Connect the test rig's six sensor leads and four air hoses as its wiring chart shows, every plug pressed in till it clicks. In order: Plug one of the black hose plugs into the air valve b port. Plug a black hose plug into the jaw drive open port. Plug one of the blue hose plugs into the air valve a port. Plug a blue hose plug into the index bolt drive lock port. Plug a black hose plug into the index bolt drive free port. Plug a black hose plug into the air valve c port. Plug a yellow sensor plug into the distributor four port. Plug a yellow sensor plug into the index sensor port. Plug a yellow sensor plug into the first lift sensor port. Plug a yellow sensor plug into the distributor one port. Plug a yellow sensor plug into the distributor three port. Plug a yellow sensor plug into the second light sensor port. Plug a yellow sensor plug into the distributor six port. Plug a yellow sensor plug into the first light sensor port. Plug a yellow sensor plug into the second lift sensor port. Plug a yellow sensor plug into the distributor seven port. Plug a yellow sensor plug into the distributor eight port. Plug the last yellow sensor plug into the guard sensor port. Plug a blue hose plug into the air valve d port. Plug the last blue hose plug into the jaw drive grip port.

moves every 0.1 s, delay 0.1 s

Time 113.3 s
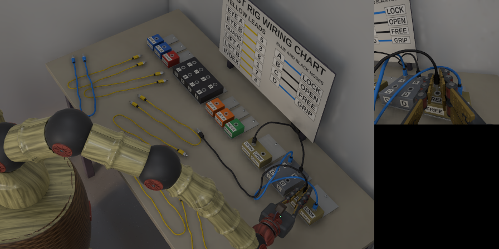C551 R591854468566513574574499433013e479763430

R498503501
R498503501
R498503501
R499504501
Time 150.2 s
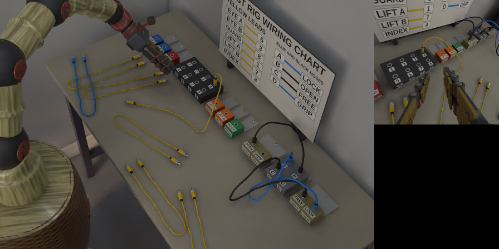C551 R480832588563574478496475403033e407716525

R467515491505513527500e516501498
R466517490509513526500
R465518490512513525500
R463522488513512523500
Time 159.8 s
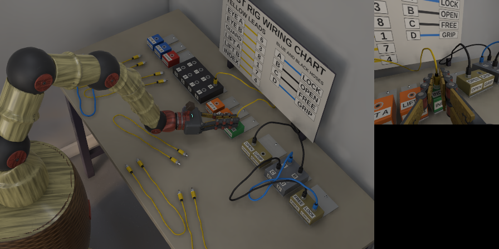C551 R540859546598513513513498401013e438756505

hold
hold
hold
hold
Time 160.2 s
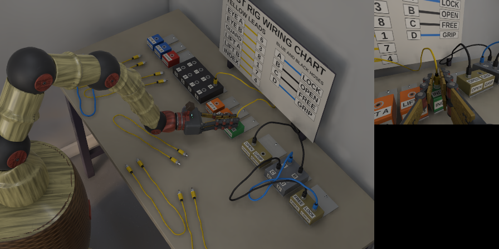C551 R539859546598513514514497401018e437755505

R498497498
R489495497
R477491495501501500500
R468478494504502501500
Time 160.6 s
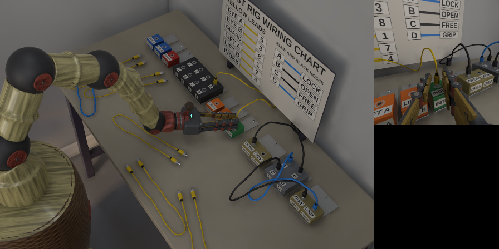C551 R538858546598513514514497401025e437754505

R466465494507504503500
R469456495512508505500
R472455496517511507508
R474460502520513509500
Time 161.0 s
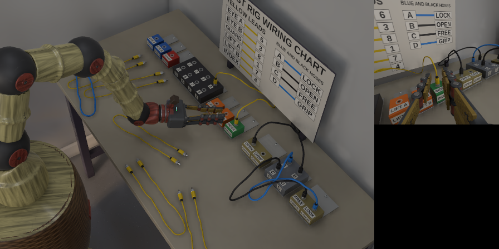C551 R524846544598516510508508401025e427740504

R473468509521514510500e473468499
R472478517522514510500
R473487522522514510500
R476494523522515510500
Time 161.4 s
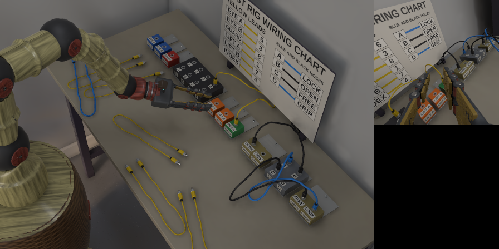C551 R513833548596528498488537408033e415725503

R478498524521517511500
R479501523521518511500
R481501523521518510500
R482503521520518510500
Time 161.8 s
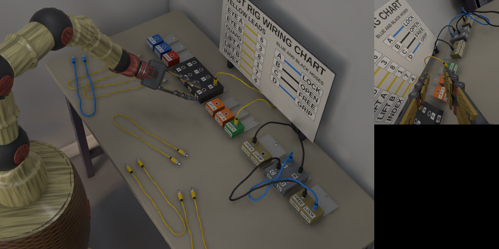C551 R503832558589543487461559430033e410721508

R484503521519519510500
R484504521519519510500
R485505521519520509500
R485505520519520509500
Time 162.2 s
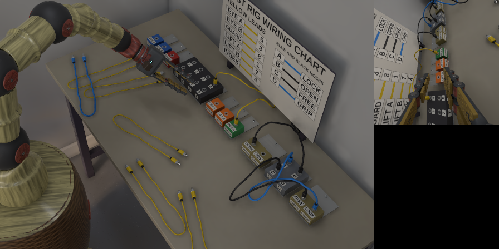C551 R497835568578560479437568462033e410720514

R486505519518521509500
R486505519518521509500
R486506519517521509500
R486506519517521508500
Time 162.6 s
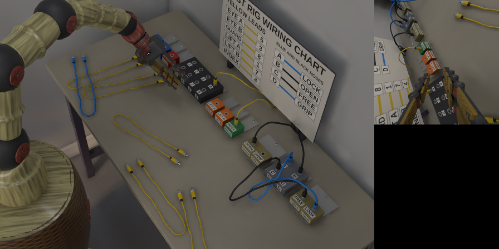C551 R491838577562574475424565502033e412721518

R486506519517522508500
R486507520517522508500
R486507521517522508500
R485508521516522509500
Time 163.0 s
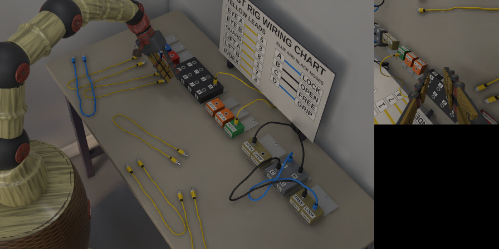C551 R485841586546586478425551542033e414724522

R484508522516522509500
R483510523516522508500
R483512524516522508500
R482514525515521508500
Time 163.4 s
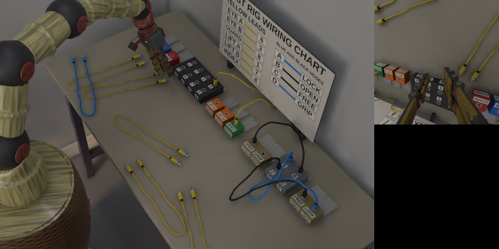C551 R479846596529595486439529574033e417726524

R483517524514519508500
R487522517512516507500
R492524510509513506500
R496521503506510504500
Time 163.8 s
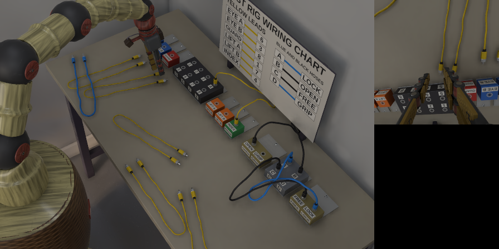C551 R472854607516599498461508592033e419731527

R499515499504506502500
R499507498503503501500
R499501498
hold
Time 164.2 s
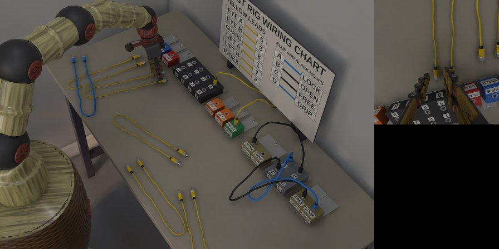C551 R471861608512599503471501596033e421735527

hold
R499504498
R500509498
R500513497
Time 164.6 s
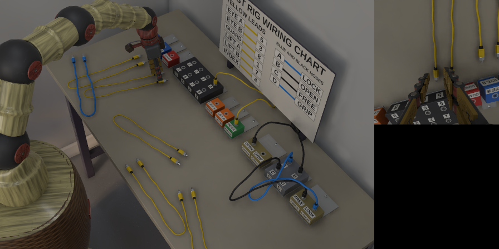C551 R471862608512599504471500596033e421735527

R500512498
R499511498
R499510498
R499506499
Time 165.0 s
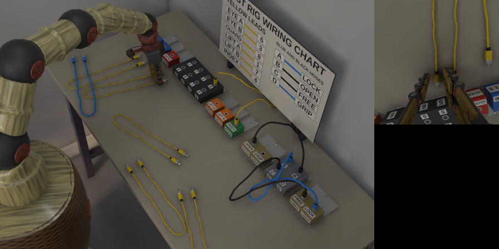C551 R472868607512599503471500596033e422739528

R499503499
R499502499
Re499512500
hold
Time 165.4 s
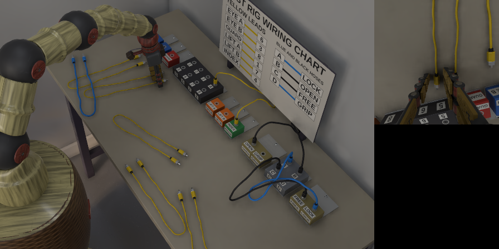C551 R471870607512599504471500596033e422740529

R499501498500500499467
hold
hold
hold
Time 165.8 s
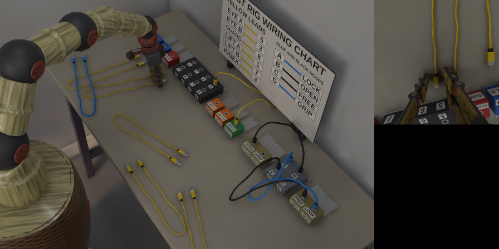C551 R471870608513599504471499596033e422741528

hold
hold
hold
hold
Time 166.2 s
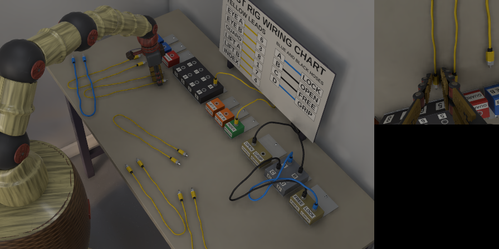C551 R471870608513599505471499596017e422741528

hold
hold
R499500497
R499496497
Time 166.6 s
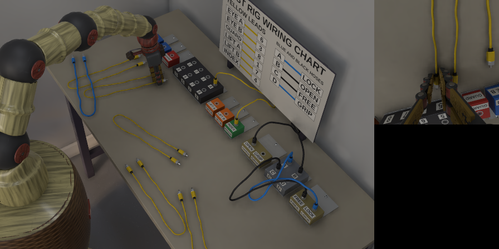C551 R471870608513599505471499596013e421741528

R499491497
R499485498
R499482499
R499484499e500500501
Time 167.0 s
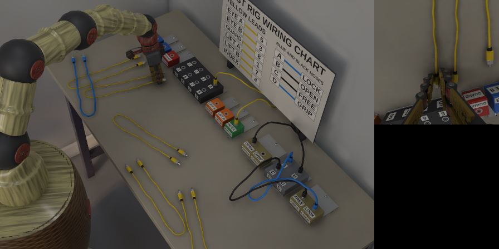C551 R472868607513599504471500596013e421739527

R499486499e501502501
Re501503503
R500495500
hold
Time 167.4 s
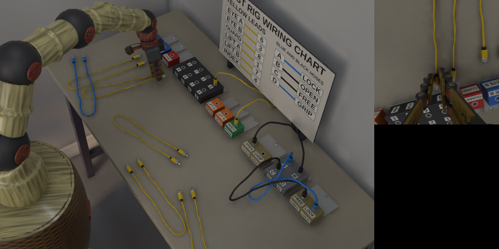C551 R471863607513599504471500596013e420737526

hold
R502488495500502503500
R507477492500506507500
R512468489500511512500
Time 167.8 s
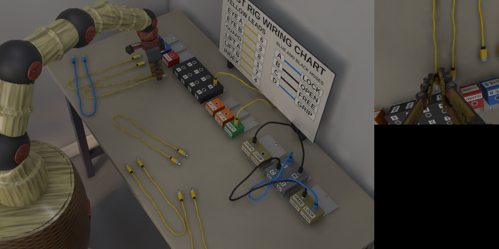C551 R472862607512599504472500596013e421736526

R515466485500515515500
R517467483501518518500
R517470481503519520500
R517474480504520520500
